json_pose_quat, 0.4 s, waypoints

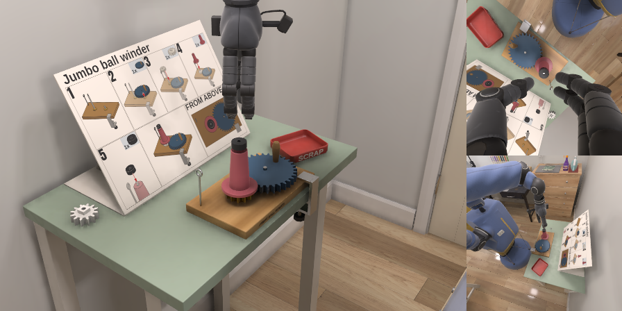R 585 50 234, 0 1 -100, -65 76 1, 38, tips 0 -31 176, 15 30 178, -15 30 178. Base. Camera -44 681 651, 62 -60 -51, -70 -71 -1
{"arm": {"position": [0.585, 0.050, 0.234], "rotation": [0.000, -0.344, 0.939, 0.003], "gripper": 0.038, "thumb": [0.000, -0.031, 0.176], "index": [0.015, 0.030, 0.178], "middle": [-0.015, 0.030, 0.178]}, "base": [0.000, 0.000, 0.000]}

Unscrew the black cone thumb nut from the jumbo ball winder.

{"arm": {"position": [0.586, 0.049, 0.208], "rotation": [0.001, -0.008, 1.000, 0.003], "gripper": 0.025, "thumb": [0.000, -0.028, 0.176], "index": [0.015, 0.028, 0.177], "middle": [-0.015, 0.027, 0.178]}}
